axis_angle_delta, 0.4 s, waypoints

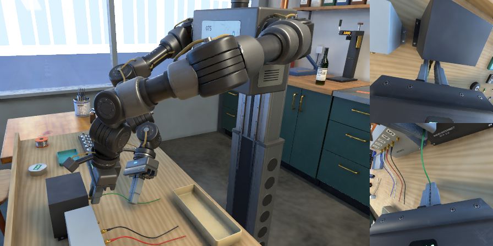R 530 153 26, 51 55 -66, 31 -83 -46, 1. L 636 149 72, 19 -27 -94, -4 -96 27, 15. Base. Camera 758 802 512, -49 -80 -34, -86 52 2

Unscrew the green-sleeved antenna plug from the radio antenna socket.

right position: 0.0 0.0 0.0; gripper: 0.0
left position: 0.2 -0.2 0.1; rotation: 1.00 -0.04 0.00 28.1; gripper: 0.0
base: 0.0 0.0 0.0
